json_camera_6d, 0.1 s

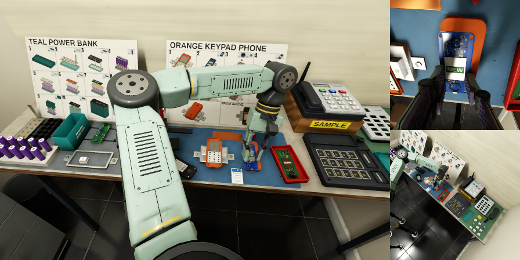R 183 77 608, -14 88 46, 99 14 3, 29. Base. Head 4 45. Camera 1320, 0 -70 -71
{"arm": {"position": [0.183, 0.077, 0.608], "rotation": [0.038, -0.463, 0.886, 0.990, 0.138, 0.030], "gripper": 0.029}, "base": [0.000, 0.000, 0.000], "head": [0.065, 0.790]}

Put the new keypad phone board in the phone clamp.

{"arm": {"position": [0.183, 0.074, 0.606], "rotation": [0.039, -0.462, 0.886, 0.990, 0.138, 0.029], "gripper": 0.025}, "base": [0.000, 0.000, 0.000], "head": [0.064, 0.789]}
